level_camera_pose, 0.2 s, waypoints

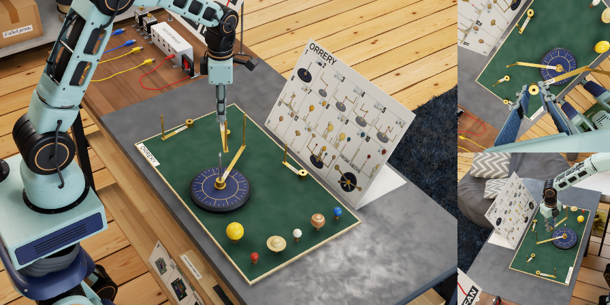R -15 1037 1289, 1 100 1, -1 1 -100, 23. Base. Camera 1242, 0 68 74, 100 -1 0
R496759572501600501499501400023 B500500500

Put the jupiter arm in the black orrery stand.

R495760559501600500492500400000
